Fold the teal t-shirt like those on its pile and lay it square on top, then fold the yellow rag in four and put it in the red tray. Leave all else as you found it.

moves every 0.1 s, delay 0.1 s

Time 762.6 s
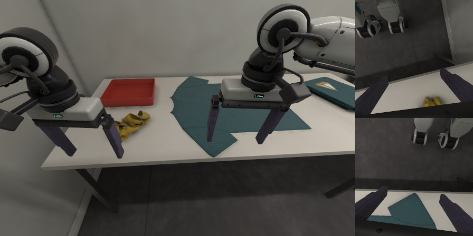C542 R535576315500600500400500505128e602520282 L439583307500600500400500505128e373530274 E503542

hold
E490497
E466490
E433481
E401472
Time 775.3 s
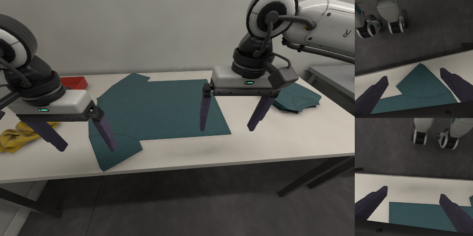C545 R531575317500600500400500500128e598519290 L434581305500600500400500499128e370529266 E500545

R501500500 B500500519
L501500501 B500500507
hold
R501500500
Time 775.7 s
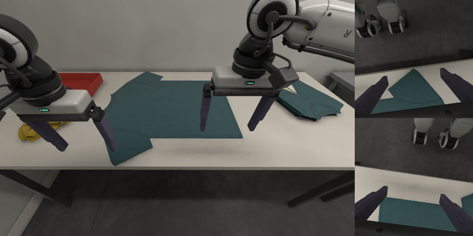C545 R531575317500600500400500500128e599519288 L435581305500600500400500499128e371529268 E500545

hold
hold
R500500500500501500494 L500500500500499500494
R501501501500507500500 L500501501500493500500
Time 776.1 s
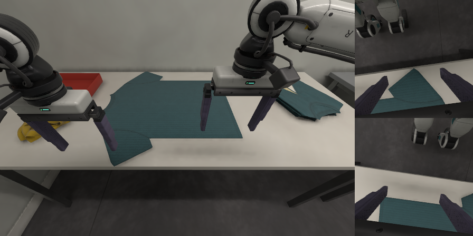C545 R531575317500600500400500500128e599519288 L435581305500600500400500499128e371529268 E500545

R502503503500513500488 L500502501500487500488
R504506505500515500500 L500505502500485500500
R506508507500516500494 L501507504500485500494
R508510510500516500500 L501509505500484500500
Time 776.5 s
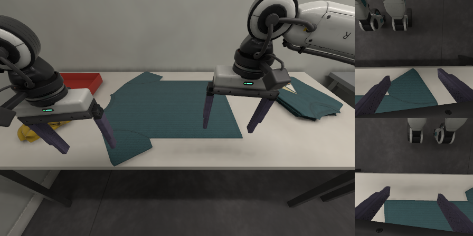C545 R532577319500600500402500519110e600520288 L435583306500600500402500481110e371530268 E500545

R510512512500516500494 L500510506500484500494
R511514513500516500500 L500511507500485500500
R512516514500515500494 L501513508500485500494
R513517516500515500500 L501515508500484500500
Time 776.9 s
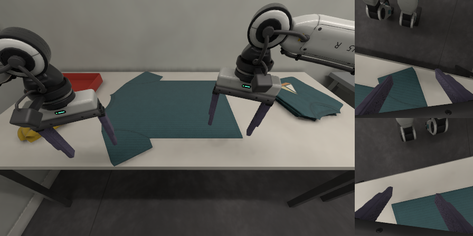C545 R537582324500600500409500542098e602523287 L435588308500600500409500458098e372532270 E500545

R514518517500516500494 L501515508501484500494
R515519518501516500500 L501515509501485500500
R515520519501516500494 L501516509500485500494
R515520519500516500500 L501517509500484500500
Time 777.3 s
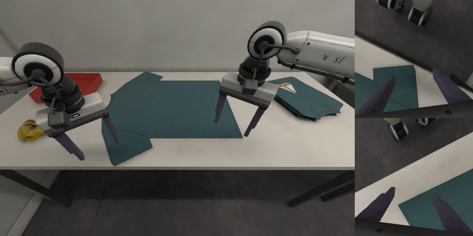C545 R543591332500600500422500562086e603527287 L435594312500600500422500437086e373534271 E500545

R515520519500515500494 L500517510500484500494e503503505
R515520519501515500500 L500517510500485500500
R515520519501516500494 L501516510501485500494
R515519518500516500500 L501516509501484500500
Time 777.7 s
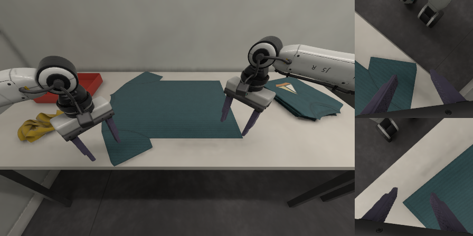C545 R550600340500600500439500579074e603531288 L435602316500600500439500420074e375536273 E500545

R514519517500515499494 L501516509500484500494
R514518517501515499500e497503502 L501515508500485500500
R513516516501516500494 L501513507501485500494
R511513514501516500500 L500511507501485500500
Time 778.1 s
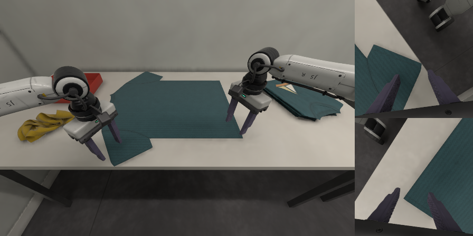C545 R556608348500600500460501592062e601534289 L436609320500600500460500408062e376539275 E500545

R509513512500516500494 L500511506500485500494
R508511510500515500500 L500510505500484500500
R507509508501515500494 L501507504500484500494
R505506506501516500500 L501504503500485500500
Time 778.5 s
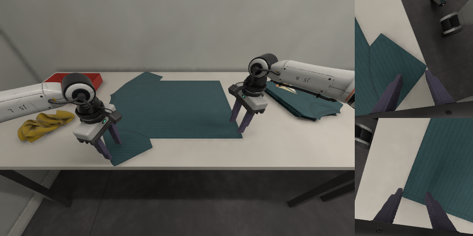C545 R560613353500600499483501599050e599536290 L436613323500600500483500401050e378541277 E500545

R503503504500515500500 L500503502501486500500
R501501502500509500500 L500502501501491500500
R500500500
hold
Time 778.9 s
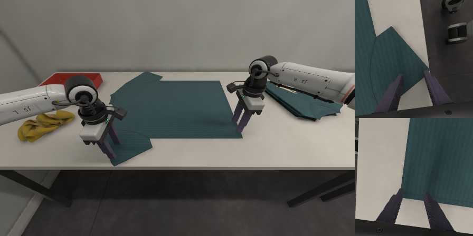C545 R561614354500600500500500600050e599537290 L436615323500600500500500400050e378542277 E500545

hold
R501504500 L500503500
R502508500 L500508500
R503513501 L500513501
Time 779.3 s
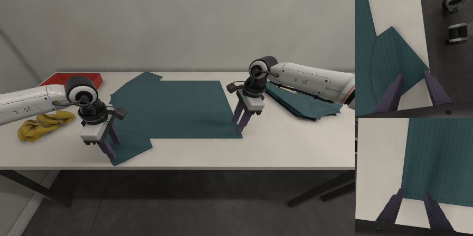C545 R561616354500600500500500600050e599538290 L436615323500600500500500400050e378542277 E500545

R503515501 L500515501
R502515501 L500515501
R502512501 L500512501
R501508501 L500508500
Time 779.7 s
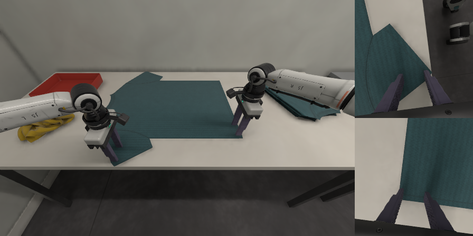C545 R562622355500600500500500600050e598540291 L436622324499600500500500400050e379545277 E500545

R500505500 L500505500
R500503500 L500503500
R500502500 L500502500
hold
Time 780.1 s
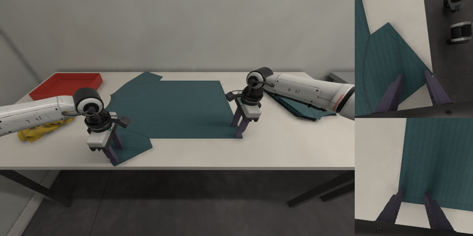C545 R562624355500600500500500600050e598541291 L436624324500600500500500400050e379545277 E500545

hold
R500502500 L500503500
R500504500 L500504500
R500504500 L500504500
hold
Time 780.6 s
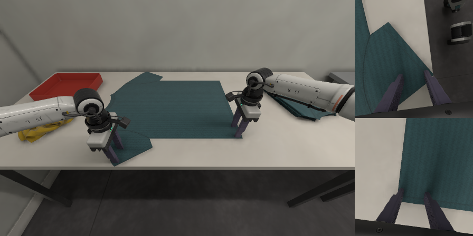C545 R562624355500600500500500600050e598542291 L436624324500600500500500400050e379546277 E500545

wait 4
R500503500500500500494 L500503500500500500494
R500503500500500500490 L500503500500500500490
R500503500499500500490 L500503500500500500490
R500502500499500500490 L500503500500500500490
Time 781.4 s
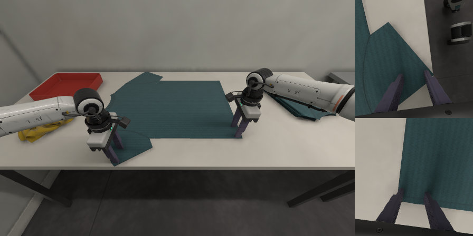C545 R562624355500600501500499600050e598541291 L436624324500600500500500400050e379546277 E500545

L500503500500500500496
R500503499500500500497
hold
L500503500499500500497
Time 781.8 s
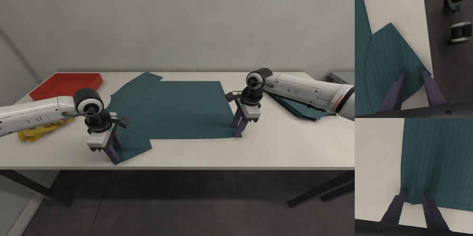C545 R562624355500600501500499600040e598541291 L436624324500600500500500400038e379546277 E500545

hold
L500503500500500500500
hold
hold
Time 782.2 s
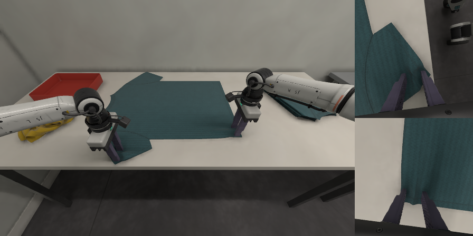C545 R562624355500600501500499600037e598541291 L436624324500600500500500400035e379546277 E500545

R500503499499500500495 L499503500500500500496
hold
R500503500499500500497
hold
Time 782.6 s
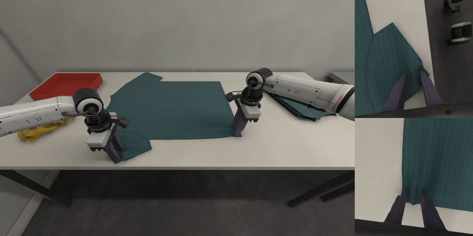C545 R562624355500600500500500600029e598541291 L436624324500600500500500400032e378546277 E500545

hold
R501503499500500500496 L500503500499500500494
hold
L500503500500500501497
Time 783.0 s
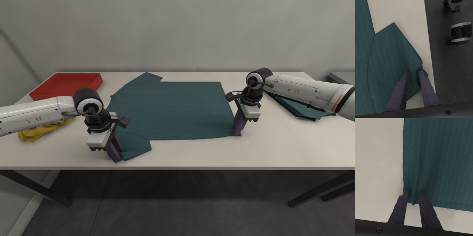C545 R562624355500600501500499600025e598541291 L436624324500600500500500400026e379546277 E500545

hold
hold
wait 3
L500503499500500500503
hold
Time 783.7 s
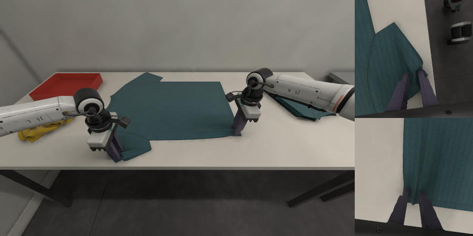C545 R562624355500600501500499600025e598541291 L436624324500600500500500400023e379546277 E500545

hold
hold
hold
L500503500499500500497
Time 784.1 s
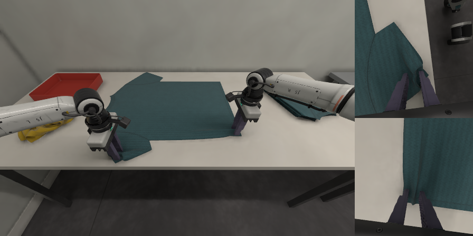C545 R562624355500600501500499600025e598541291 L436624324500600501500501400026e379546277 E500545

Le500497501
hold
L500503499500500500509
hold
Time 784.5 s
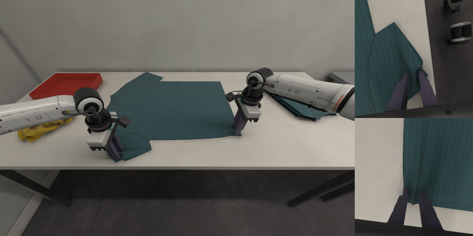C545 R562624355500600501500499600025e598541291 L436624324500600500500500400023e379544278 E500545

hold
hold
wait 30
R500503499499500500494 L499503499499500500494
hold
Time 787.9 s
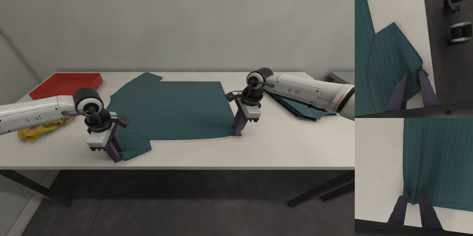C545 R562624355500600501500499600025e598541291 L436624324500600500500500400025e379544277 E500545

hold
hold
hold
hold
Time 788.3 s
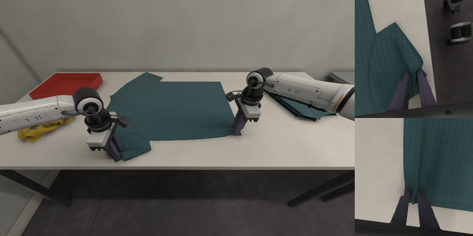C545 R562624355500600500500500600020e598541291 L436624324500600500500500400019e379544277 E500545

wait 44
R500503500500500500493 L500503500500500500494
hold
L500503499500500500494
R501503499
hold
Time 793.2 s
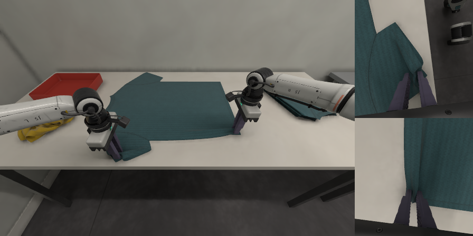C545 R562624355500600501500499600013e599541291 L436624324500600501500501400019e378544277 E500545

hold
hold
L500503500499500501497
hold
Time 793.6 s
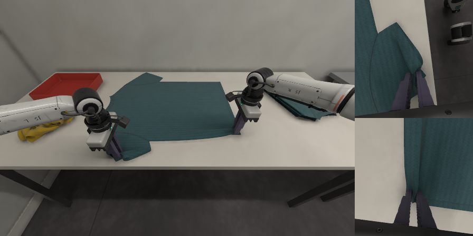C545 R562624355499600501500499600013e599541291 L436624324500600500500500400011e379544278 E500545

hold
hold
R501503499499500499496 L499503499500500500497
hold
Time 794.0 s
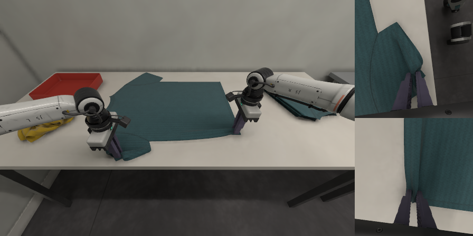C545 R562624355500600501500499600013e598541291 L436624324500600500500500400006e379544278 E500545

R500503500499500500496
R500503500500500500497
hold
R501503499499501500504
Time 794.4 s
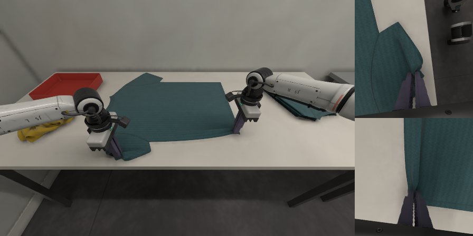C545 R562624355500600501500499600005e598541291 L436624324500600501500501400006e379544277 E500545

R501503499499501500500
R501503499500500500495 L500503499499500500495
hold
hold
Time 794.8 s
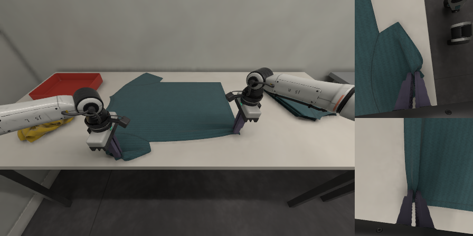C545 R562624355500600501500499600007e599541290 L436624324500600500500500400004e379544277 E500545

hold
hold
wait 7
R500499497 L500499497
R501496493 L499496493
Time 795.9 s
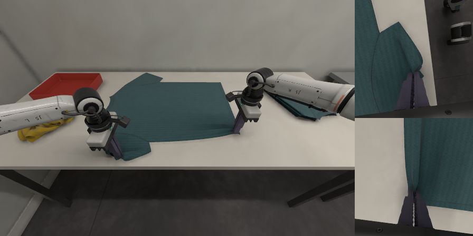C545 R562624354500600501500499600004e599541290 L436623324500600500500500400003e378544277 E500545

R501495489498500500500 L500496489498500500500
R500496486496500500500 L500497486497500500500
R500498483495500500500 L500498482496500500500
R500499479496500500500 L499499479496500500500
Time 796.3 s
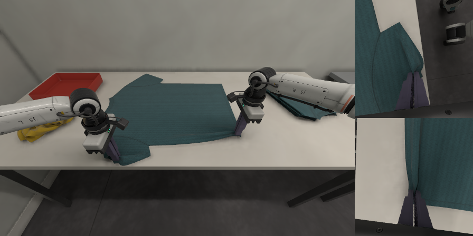C545 R562622348500600496500504600004e602540288 L436622318500600496500496400003e377544275 E500545

R500499475496500500500 L500499476496500500500
R500500473496500500500 L500499473495500500500
R500500472496500500500 L500500471495500500500
R500500471495501500500 L500500470495500500500
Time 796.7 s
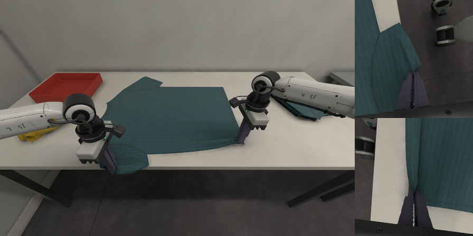C545 R562622337500600491500509600004e607540284 L436622306500600491500491400003e374544272 E500545

R500499470495501500500e511496490 L500500470495500500500
R499499470495500500500e509496492 L500500470496500500500
R499499471496500500500e509498491 L500499471496500500500e493498491
R500500472495500500500 L499499472495500500500
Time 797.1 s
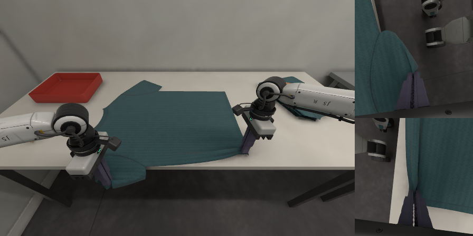C545 R562621324500599485500515599004e612538280 L436621293500599485500485401003e371543267 E500545

R500500474495500500500 L500499474495500500500
R500501476495500500500 L500501476495500501500
R500500479496500500500 L499500480496500500500
R500500483496500500500 L500500483496500500500
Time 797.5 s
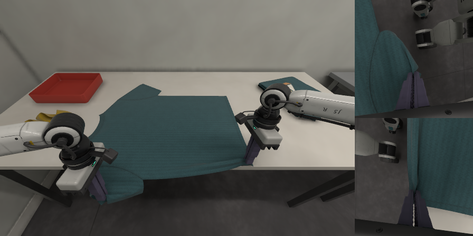C545 R562621314500598479500521598004e615539276 L436621283500598479500479402003e369544265 E500545

R500499488496500500500 L500500487496500500500
R500499492496500500500 L500500492496500500500
R500500496497500500500 L500499496
hold
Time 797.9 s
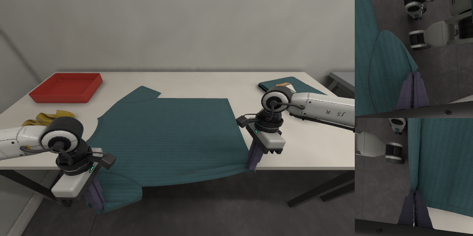C545 R562621310500597474500526597004e615539276 L436621279500597474500474403003e369544264 E500545

hold
hold
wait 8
R500498500499500500500 L500495502499500500500
R500497501498500500500 L500488505498500500500
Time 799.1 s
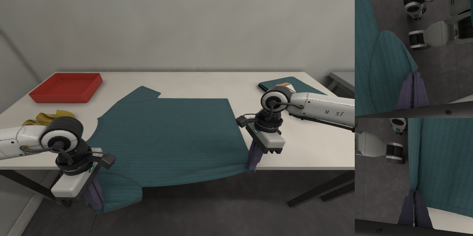C545 R562621310500597474500526597004e615539276 L436620279500597474500474403003e369544265 E500545

R500495503498500500500 L500479508
R500492504498500500500 L500472511498500500500
R500491505498500500500 L500467515
R500491506498500500500 L500465518498500501500
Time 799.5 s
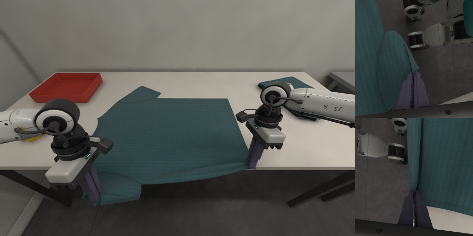C545 R562618312500596471500529596004e613538278 L436609284500596472500472404003e370540267 E500545

R500491507498500500500 L500468519497500501500e507485513
R500492507498500500500 L501471520
R500493507498500500500e494494507 L500475524498500500500
R500493508498500500500e493494507 L500478530498501500500
